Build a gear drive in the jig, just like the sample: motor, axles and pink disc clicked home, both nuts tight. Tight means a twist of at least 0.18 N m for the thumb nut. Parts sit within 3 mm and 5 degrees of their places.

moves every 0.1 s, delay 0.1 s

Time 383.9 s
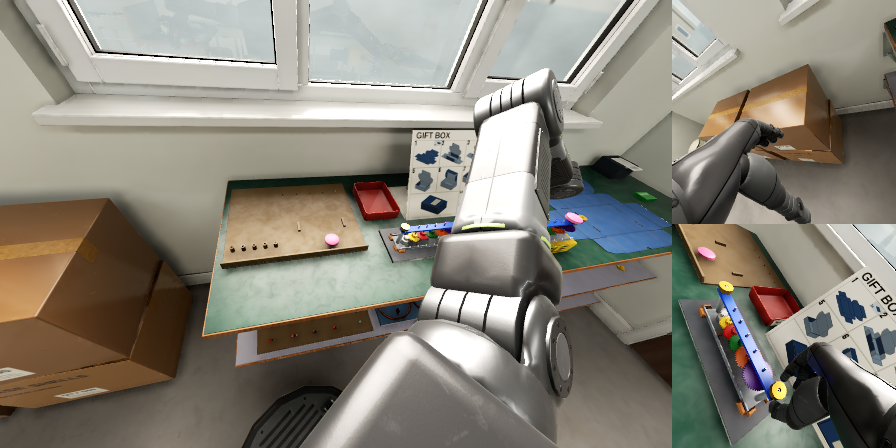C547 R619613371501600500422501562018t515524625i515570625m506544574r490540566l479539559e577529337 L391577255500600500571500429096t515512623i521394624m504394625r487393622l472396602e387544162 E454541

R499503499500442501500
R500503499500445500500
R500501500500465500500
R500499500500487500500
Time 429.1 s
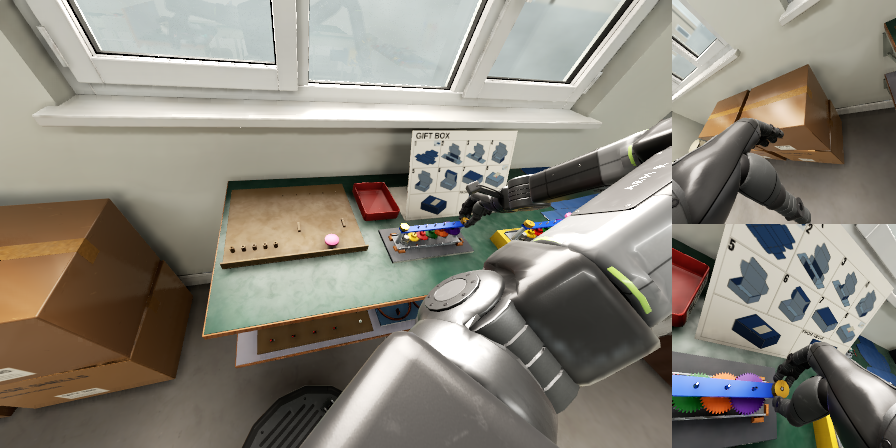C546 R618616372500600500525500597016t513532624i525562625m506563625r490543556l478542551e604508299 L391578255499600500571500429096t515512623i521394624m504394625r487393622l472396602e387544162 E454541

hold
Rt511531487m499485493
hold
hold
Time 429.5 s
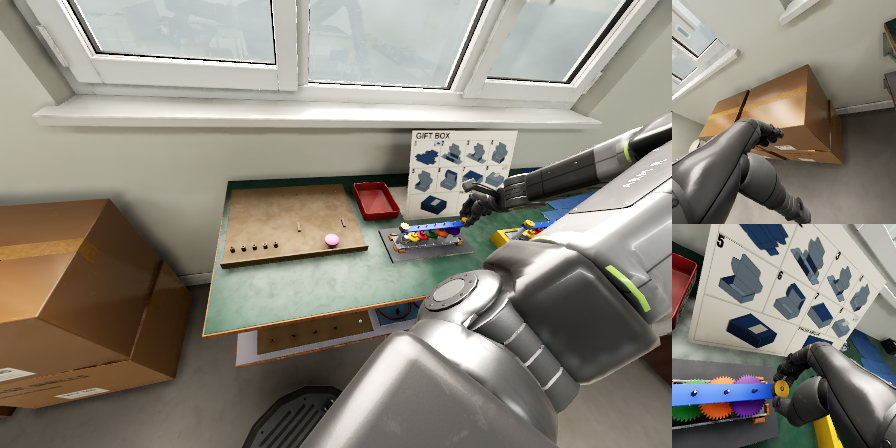C546 R618616372501600500531500595016t513532624i526562625m506563625r490543556l478542551e604508299 L391578255499600500571500429096t515512623i521394624m504394625r487393622l472396602e387544162 E454541

R499498499500504500500
R499499499500508500500
R499499500500510500500
R499498500500510500500i495482493m501486494e491496508
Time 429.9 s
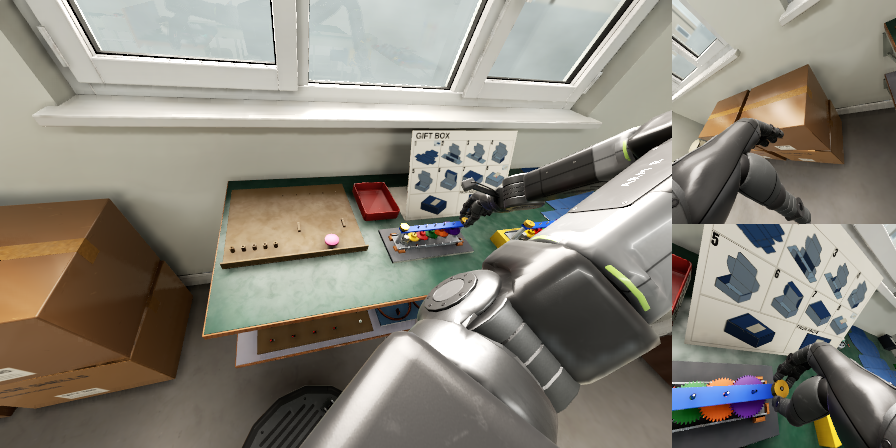C546 R618616371500600500535500594016t514532624i526562625m505563625r490543556l478542551e603507300 L391578255499600500571500429096t515512623i521394624m504394625r487393622l472396602e387544162 E454541

R498498499500510500500
R498499500500509500500
R499499500500506500500
hold
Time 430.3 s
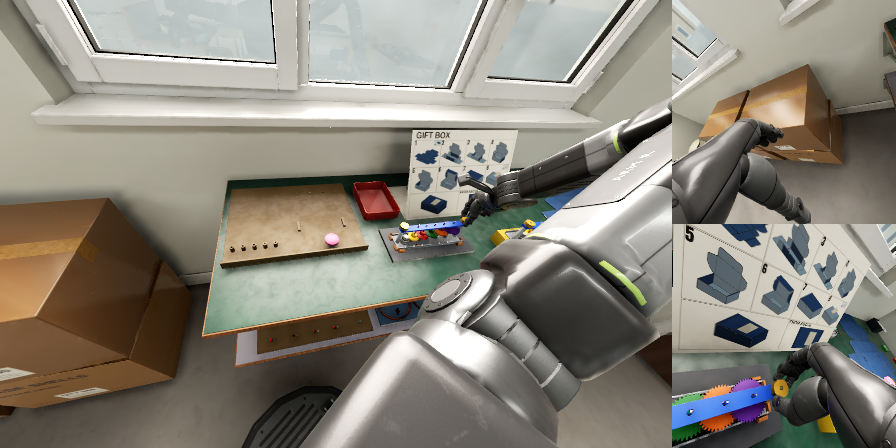C547 R618616371500600500548500588016t514532624i526563626m506562625r490543556l478542551e600506302 L391577255499600500571500429096t515512623i521394624m504394625r487393622l472396602e387544162 E454541

Rt512531486i495481492m500487494
hold
hold
R499498500500505500500
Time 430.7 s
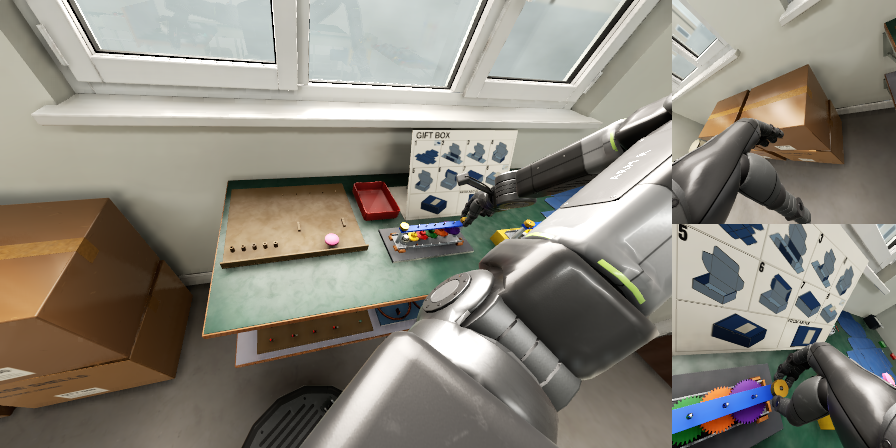C547 R618616371500600500549500587016t514532624i525563626m506562625r490543556l478542551e600506303 L391577255499600500571500429096t515512623i521394624m504394625r487393622l472396602e387544162 E454541

R499498500500509500500
R498499500500510500500
R499499500500510500500
R499499499
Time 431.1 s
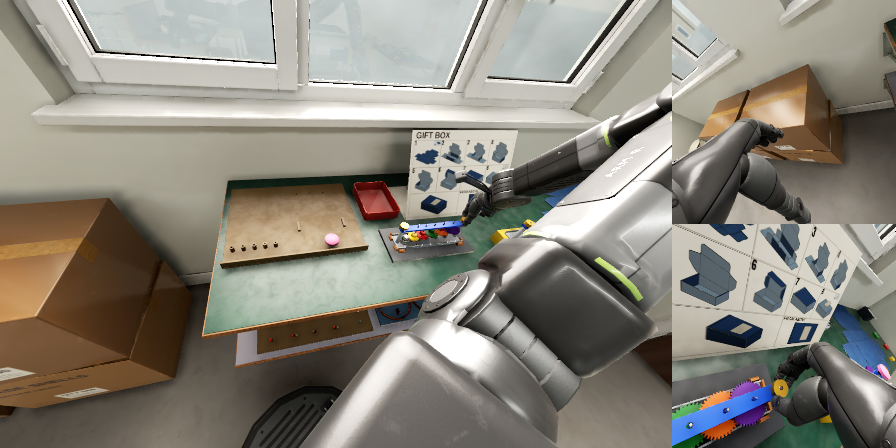C547 R618616371500600500557500582016t514532624i525563626m506562625r490543556l478542551e598505304 L391577255499600500571500429096t515512623i521394624m504394625r487393622l472396602e387544162 E454541

hold
hold
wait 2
Rt507516495i497489497m500493497
Rt500499500i500499500m500499500
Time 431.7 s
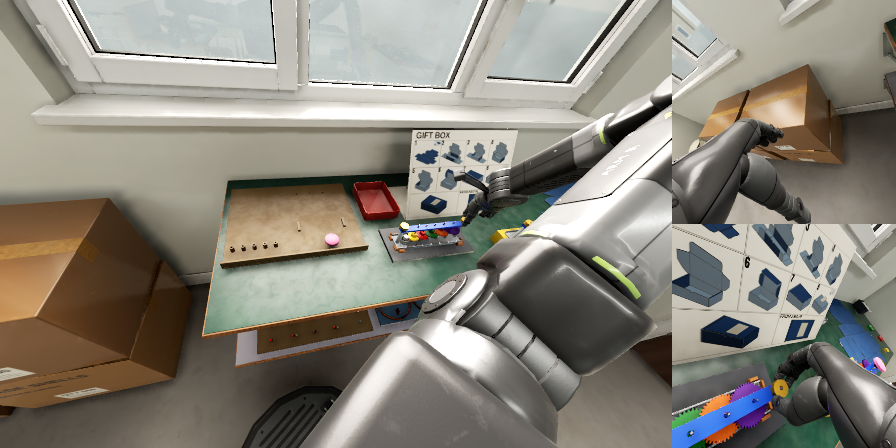C547 R618616371500600500561500579016t514532624i525563626m506562625r490543556l478542551e598505305 L391577255499600500571500429096t515512623i521394624m504394625r487393622l472396602e387544162 E454541

Ri500501500m500501500
Rt500499500i500502500m500501500
Rt501499500i500502500m500502500
Rt501498500i500502500m500503500
Rt501491500i499508500m500509500r500498504l500499503
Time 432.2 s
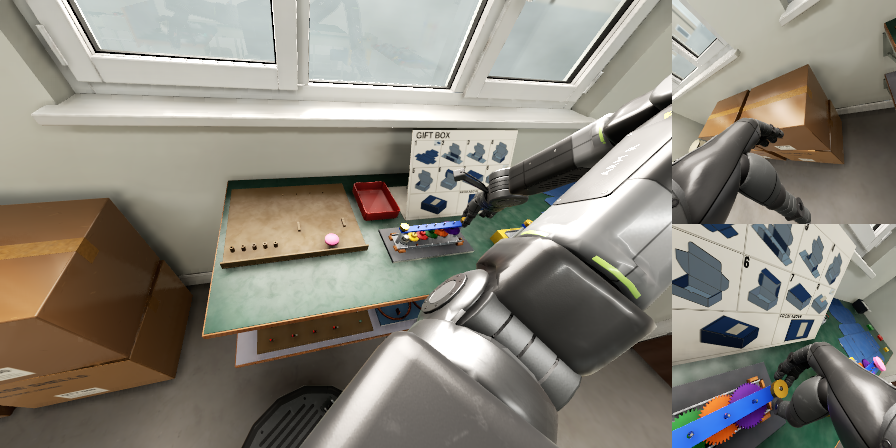C547 R618616371500600500561500579022t513529624i525566626m506565625r490543556l478542551e598505305 L391577255499600500571500429096t515512623i521394624m504394625r487393622l472396602e387544162 E454541

Rt501487500i499512500m500515500r500499503
Rt501486500i499512499m500514500r500498507l501498506
Rt501491500m500507500r500499504l500499503
Rr500500504l500500503
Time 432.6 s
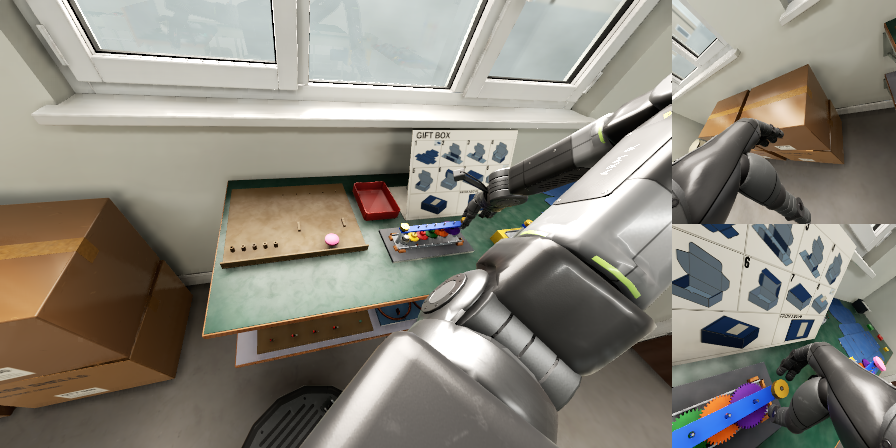C547 R618616371500600500561500579046t515517624i524577626m506579625r490542560l478541554e598505305 L391577255499600500571500429096t515512623i521394624m504394625r487393622l472396602e387544162 E454541

Rt500499500r500500502l500500502
Rr500500502
Rr500500502
R499495500r500500502l501500501
R499490500r500499501
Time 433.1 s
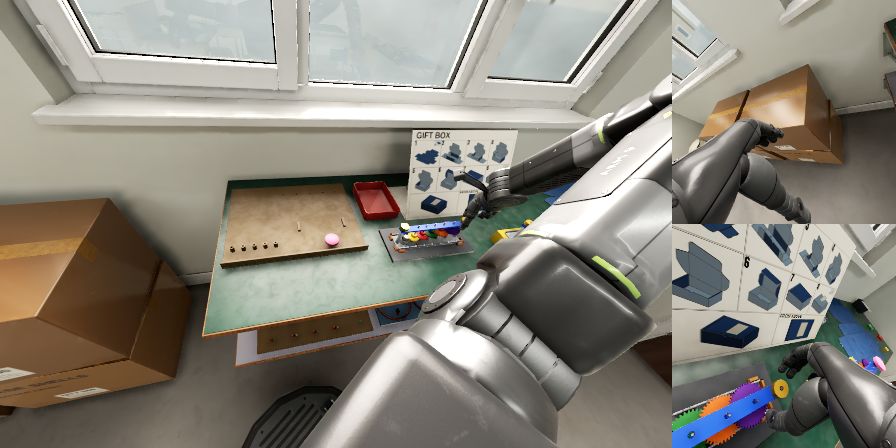C547 R618616371500600500561500579052t515513624i524580625m506580625r490541564l478540558e598505305 L391577255499600500571500429096t515512623i521394624m504394625r487393622l472396602e387544162 E454541

R495480499500501499500r500499501
R488469498l500499501
R475469496500501500500
R459480494e476478497
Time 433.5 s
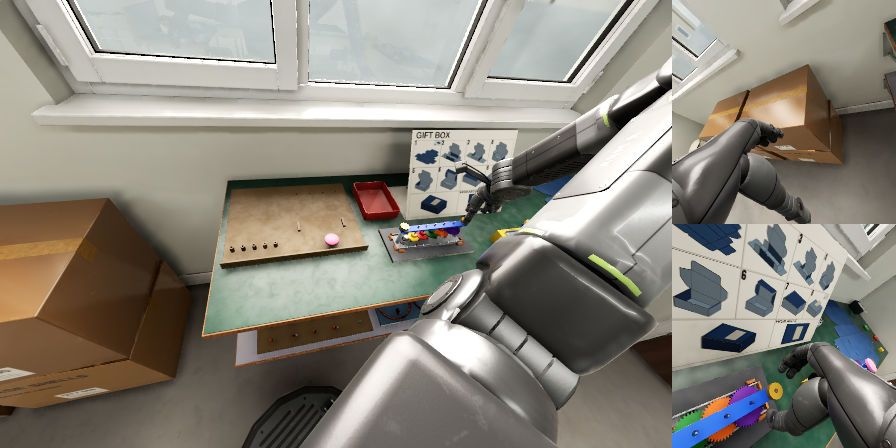C547 R616608371501600500562500578052t515513624i524580625m506580625r490540566l479540559e591498305 L391577255499600500571500429096t515512623i521394624m504394625r487393622l472396602e387544162 E454541

R450494492500501500500
R447503492500502500500
R446508492e504505503
R446508493499502501500e508511507
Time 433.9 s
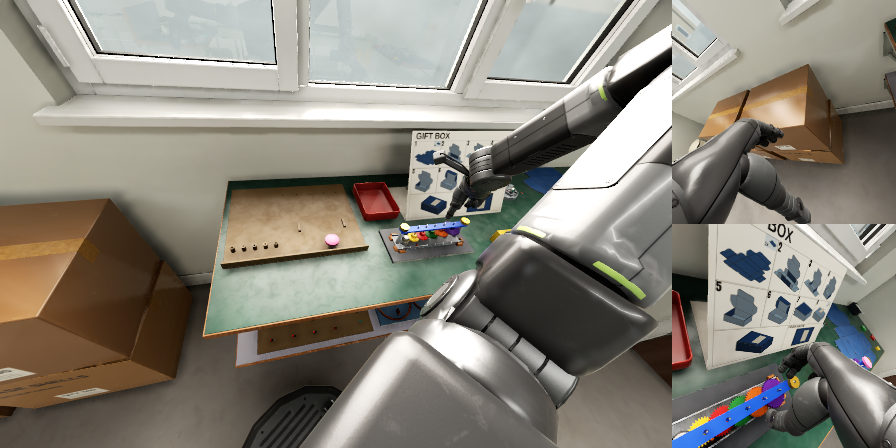C546 R597604369501600500563499577052t515513624i524580625m506580625r490540566l478539560e586493304 L391578255500600500571500429096t515512623i521394624m504394625r487393622l472396602e388544162 E454541

R446508493e504512513
R447508492500502500500
R447508492500502500500
R447508492500502501500
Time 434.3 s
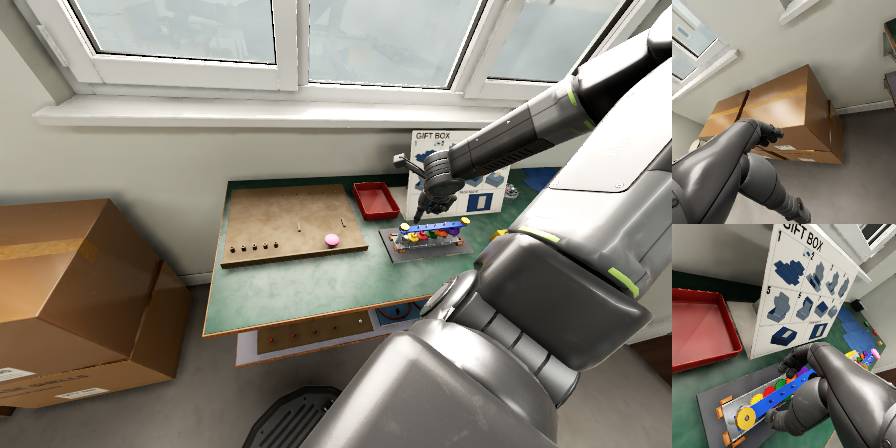C546 R574608366501600500566500576052t515513624i524580625m506580625r490540566l478539560e587497309 L391578255499600500571500429096t515512623i521394624m504394625r487393622l472396602e387544162 E454541

R447509492500502501500e488519530
R447508492e483521532
R447508493500502500500e479523533
R446508493e472522533
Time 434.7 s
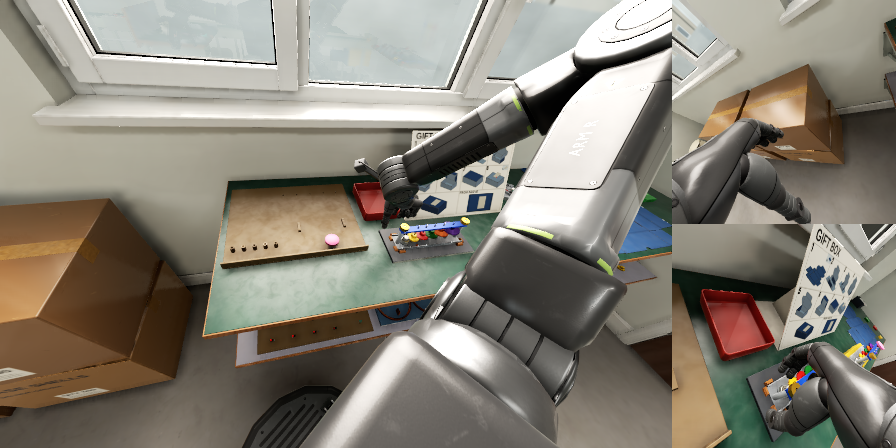C546 R555611363500600500568500574052t515513624i524580625m506580625r490540566l478539560e582505321 L391578255499600500571500429096t515512623i521394624m504394625r487393622l472396602e387544162 E454541

R446508493500502501500e462516530
R447508493e453510525
R450514492500501501500e449511523
R455520493e457522522
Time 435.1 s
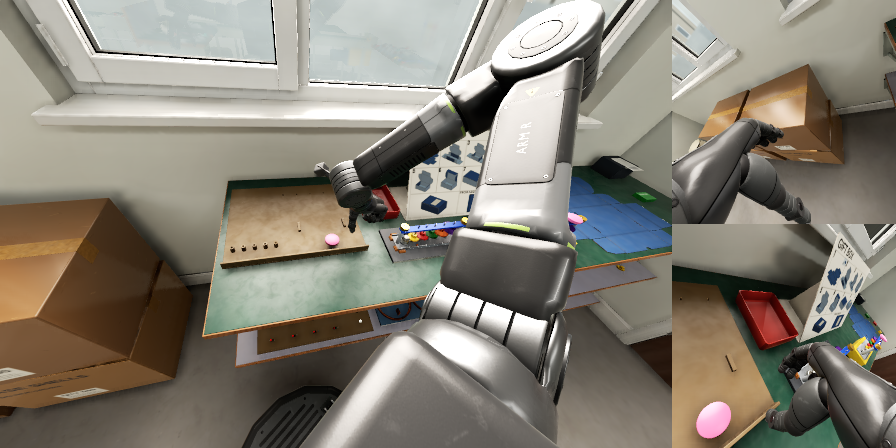C547 R530615360501600500570499571052t515513624i524580625m506580625r490540566l478539560e566512334 L391578255499600500571500429096t515512623i521394624m504394625r487393622l472396602e388544162 E454541

R466524494e473531520
R481525497500501501500e484529515
R492519499
R498509500
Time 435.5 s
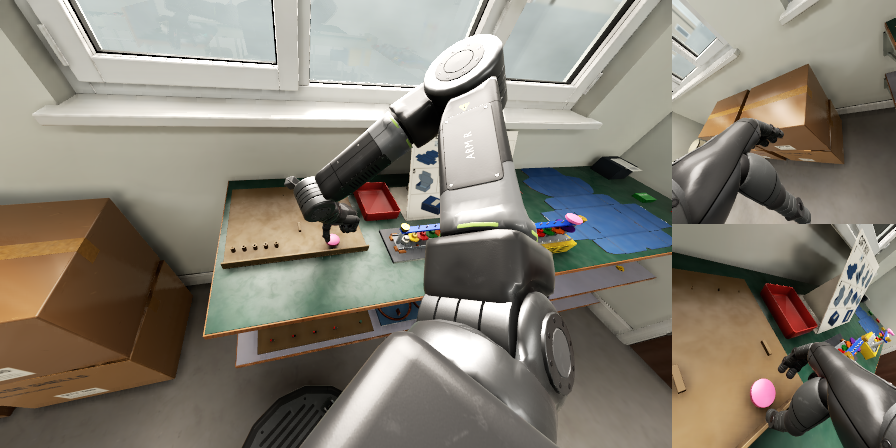C547 R516624357501600500571499571052t515513624i524580625m506580625r490540566l478539560e553523342 L391578255500600500571500429096t515512623i521394624m504394625r487393622l472396602e388544162 E454541

hold
hold
hold
hold
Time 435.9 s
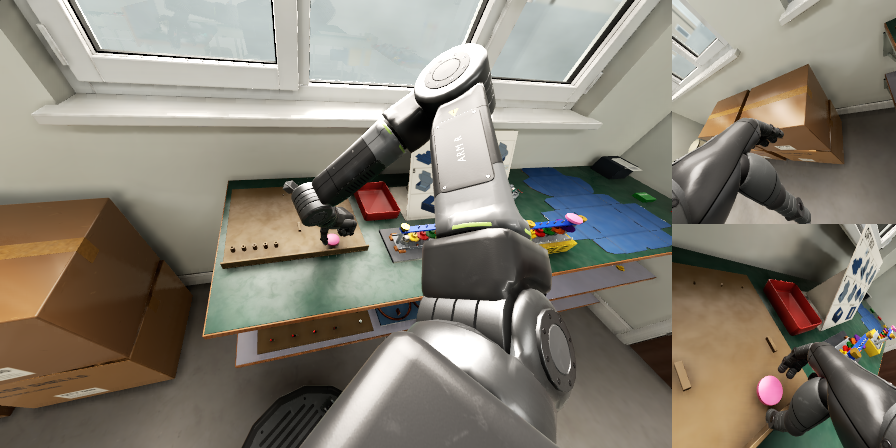C547 R515628357500600500571500570052t515513624i524580625m506580625r490540566l478539560e551524343 L391578255500600500571500429096t515512623i521394624m504394625r487393622l472396602e388544162 E454541

hold
R502499500
hold
hold
hold
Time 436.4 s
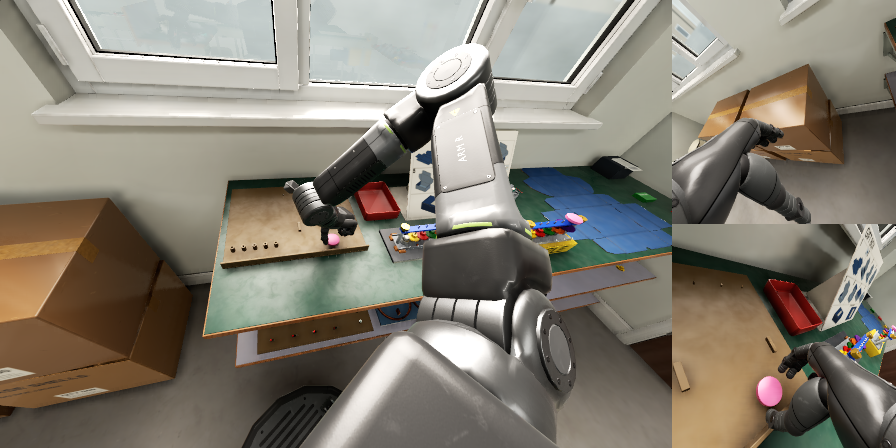C547 R515628358500600500571500570052t515513624i524580625m506580625r490540566l478539560e551524343 L391578255500600500571500429096t515512623i521394624m504394625r487393622l472396602e388544162 E454541

R498505501
R497511503
R498513503500499501500
R500510501
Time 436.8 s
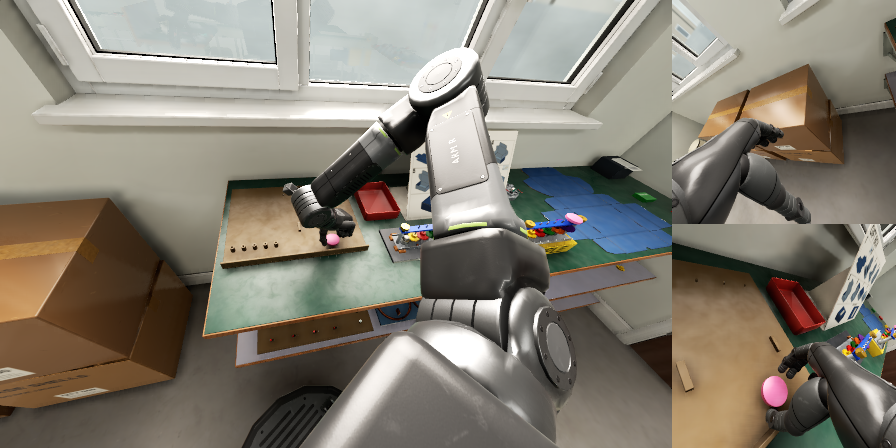C547 R514630358500600500571500570052t515513624i524580625m506580625r490540566l478539560e549526344 L391578255500600500571500429096t515512623i521394624m504394625r487393622l472396602e388544162 E454541

R501505499
hold
hold
R500499500
Rt500503500i499497500m500497500
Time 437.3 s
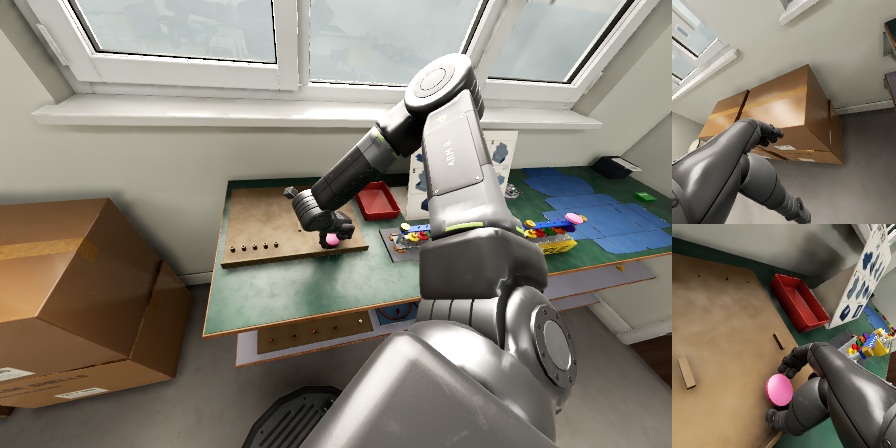C547 R514633359499600500570500571052t515513624i524580625m506580625r490540566l478539560e549527344 L391578255500600500571500429096t515512623i521394624m504394625r487393622l472396602e388544162 E454541

Rt500505500i499495500m500495500
Rt500505500
Rt500505500i500496500m500495500
Rt500504500i500496500m500495500
Rt500504500i500496500m500495500
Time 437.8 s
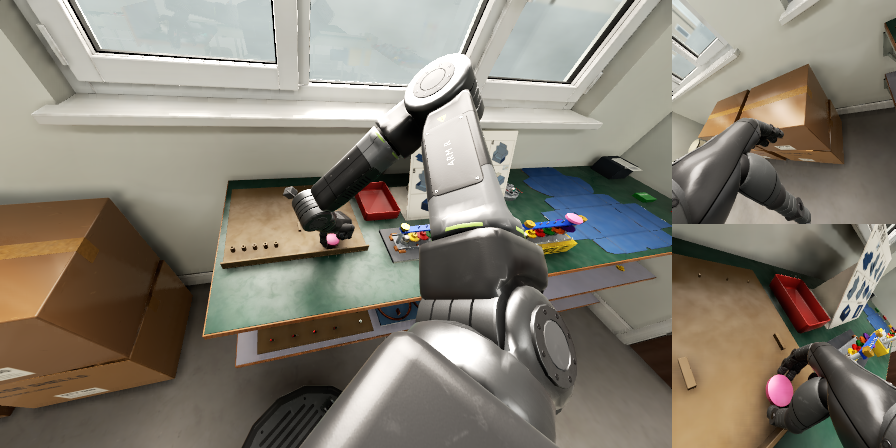C547 R514633359499600500570500571042t515518624i523575625m506575625r490540566l478539560e549528344 L391578255500600500571500429096t515512623i521394624m504394625r487393622l472396602e388544162 E454541

Rt500499500i500496500m500501500
Rt500506499i500499500m500498499
Rt501516497i499495499m500493498r500500497l501501498
Rt502524494i499492498m500489496
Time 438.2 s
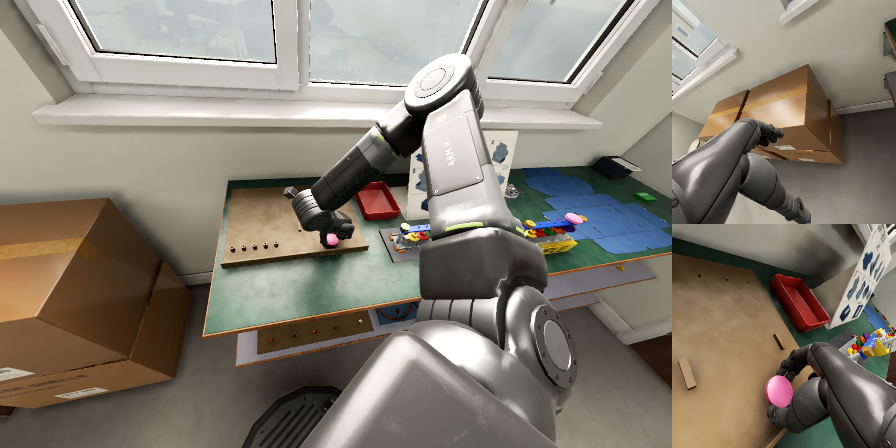C547 R514633359499600500570500571040t515519624i524573625m506573625r490540566l478539560e549527344 L391578255500600500571500429096t515512623i521394624m504394625r487393622l472396602e388544162 E454541

Rt502522495i499490498m500489497r500500497l501500497
Rt502522495i499488498m500488497r500500497l500500498
R501497499m500487497r500500497l500500498
R501491499t502523494r500500497l500500498
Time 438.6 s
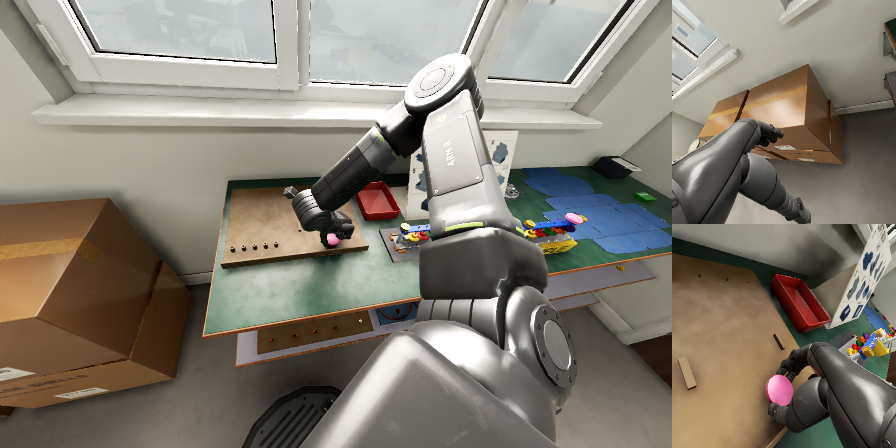C547 R514633359499600500570500571037t515521624i524572625m506573625r490540562l479540556e549527344 L391578255500600500571500429096t515512623i521394624m504394625r487393622l472396602e388544162 E454541

R501484500t502524494m500488496r500500497l501501498
R506472500500497500500t502525493l501501498
R513461501500493500500i498488497m500487495r500501497l500501498
R528459503500490500500t502526493l500500498
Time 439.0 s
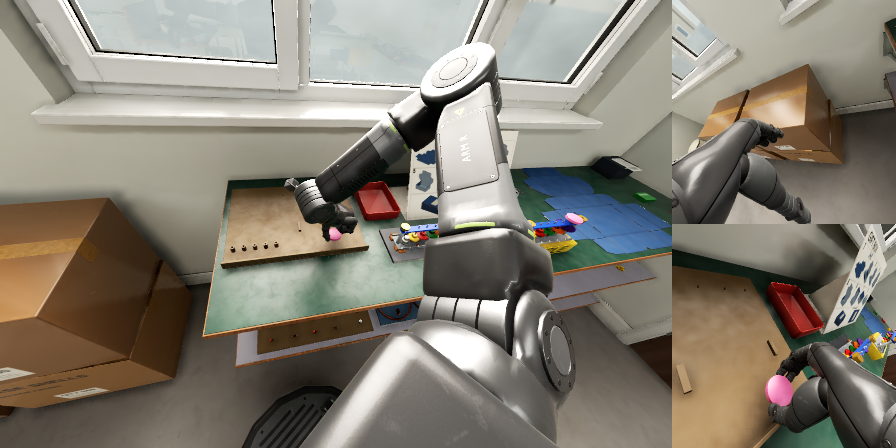C547 R516625359499600500568501573037t515521624i524572625m506572625r490540559l479540554e553524342 L391578255500600500571500429096t515512623i521394624m504394625r487393622l472396602e388544161 E454541

R540465505500489499500e574500477
R541479504500490499500r499501499l500501498
R536489503500491500500e554513476
R532493503500491500500e537492473
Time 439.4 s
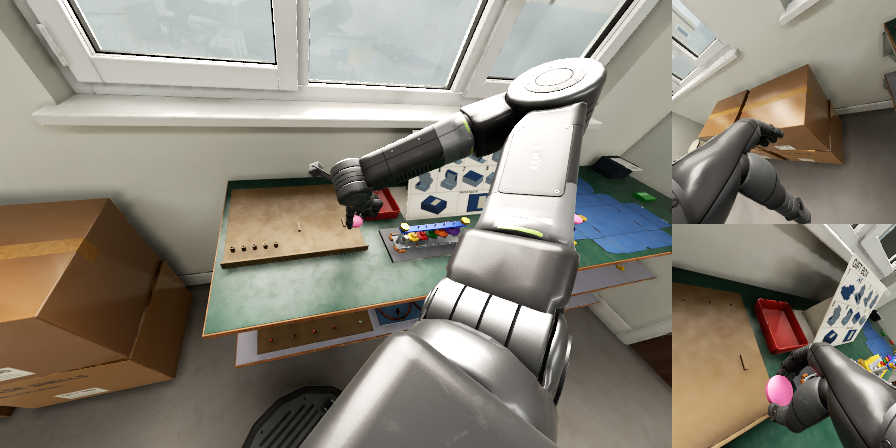C547 R530613361499600500557501582036t515521624i523572625m506572625r490541557l478541551e580523333 L391578255500600500571500429096t515512623i521394624m504394625r487393622l472396602e387544162 E454541

R534492504501490499500i499488497m500488496r500502499e523473469
R539490504501489499500e516462463
R544489504500489499500e513460458
R550489505500487500500e511461454
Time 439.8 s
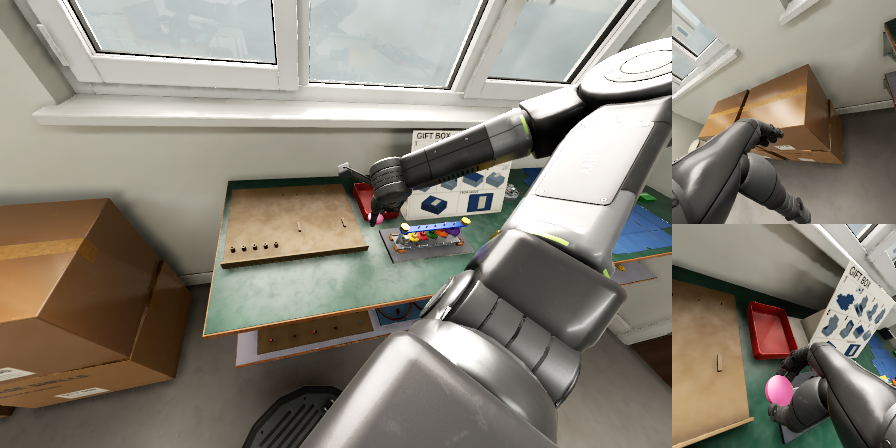C547 R543610362499600500545500589036t515521624i524572625m506572625r490543556l478542551e593515320 L391578255500600500571500429096t515512623i521394624m504394625r487393622l472396602e388544162 E454541

R554489506500485500500
R555488506500484500500
R556488506500484499500
R555488506500485500500
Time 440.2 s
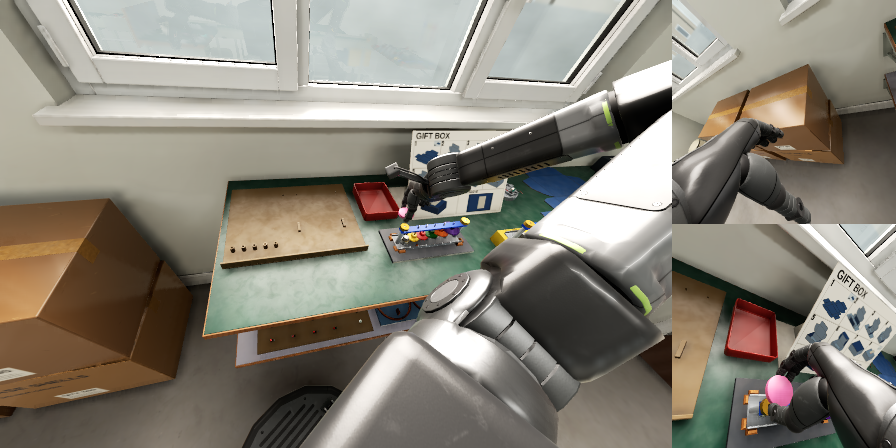C546 R568605365499600500522501598036t515521624i524572625m506572625r490543556l478542551e596500301 L391578255500600500571500429096t515512623i521394624m504394625r487393622l472396602e387544162 E454541

R554488506500485500500
R554488506500486500500
R554490506500486500500
R552499506500488500500
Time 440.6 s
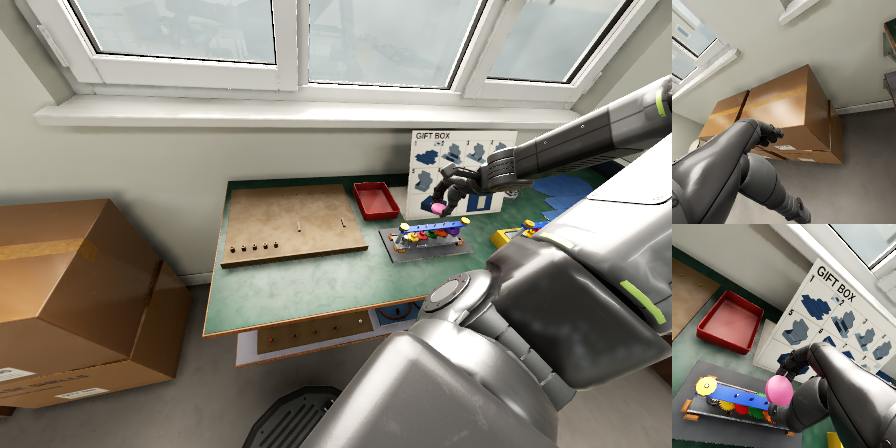C546 R589601367500600500503500600036t515521624i524572625m506572625r490543556l478542551e594494293 L391578255500600500571500429096t515512623i521394624m504394625r487393622l472396602e387544162 E454541

R546511506500489500500
R531522504501492500500
R515526502501494500500
R505519500
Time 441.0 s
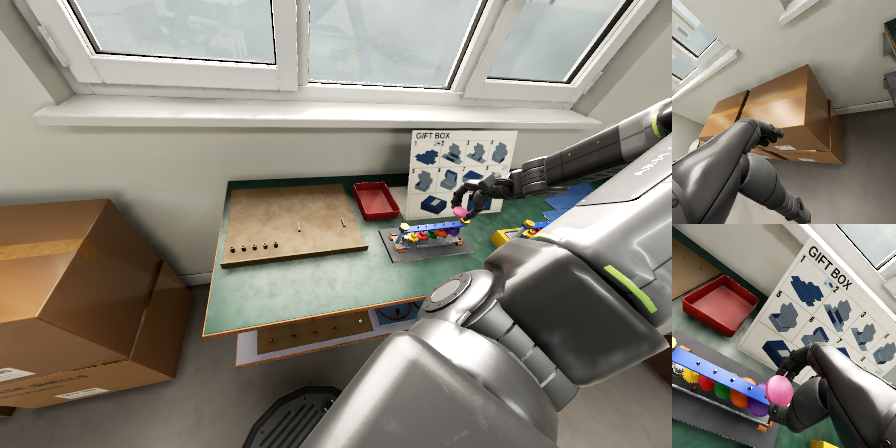C547 R608607370499600500486500599036t515521624i524572625m506572625r490543556l478542551e598499296 L391578255500600500571500429096t515512623i521394624m504394625r487393622l472396602e387544162 E454541

R500508500
hold
Rt504526493
hold
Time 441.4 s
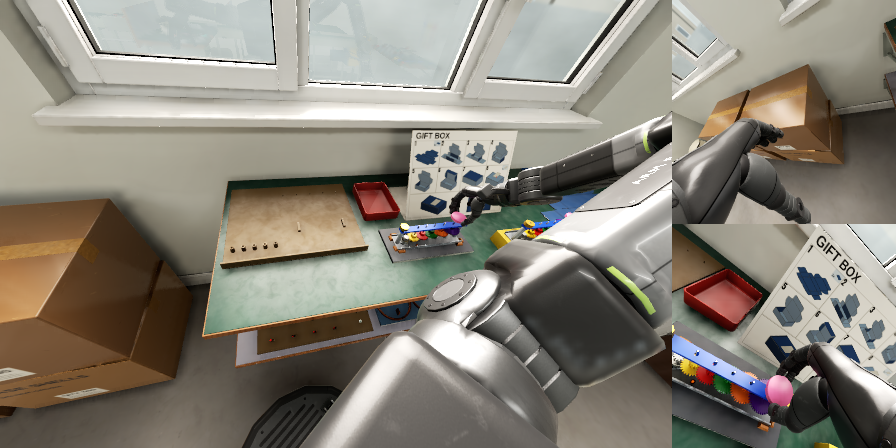C546 R609610370500600500485500599036t515521624i524572625m506572625r490543556l478542551e602504297 L391578255500600500571500429096t515512623i521394624m504394625r487393622l472396602e387544162 E454541

hold
hold
hold
R498499499
hold
